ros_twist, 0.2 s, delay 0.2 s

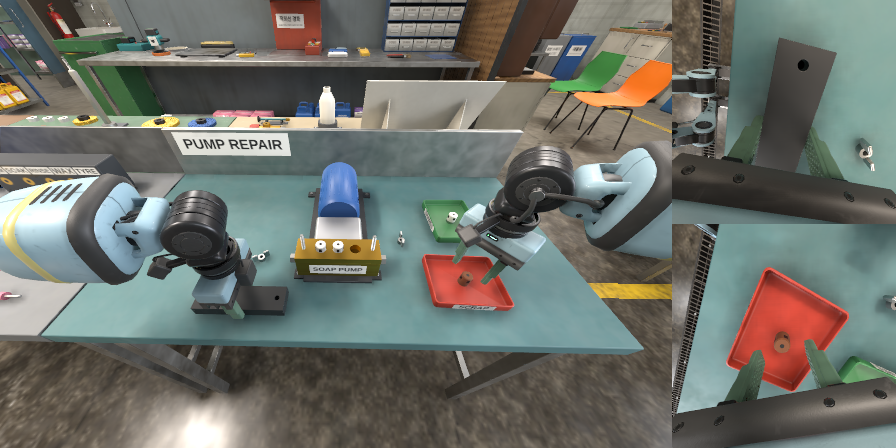R 477 -274 58, 0 -1 -100, 79 61 -1, 50. L 429 187 17, 0 1 -100, 100 -2 0, 50. Base. Head 0 45. Camera 219 0 438, 71 0 -71, 0 -100 0

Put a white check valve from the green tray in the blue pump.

right_twist: {linear: {x: 0.218, y: -0.051, z: 0.008}, angular: {x: 0.01, y: -0.02, z: 0.47}}
right_gripper: {position: 0.051}
left_twist: {linear: {x: 0.000, y: 0.000, z: 0.000}, angular: {x: 0.00, y: 0.00, z: 0.00}}
left_gripper: {position: 0.040}
cmd_vel: {linear: {x: 0.000, y: 0.000}, angular: {z: 0.00}}
head: {pan: 0.00, tilt: 0.00}
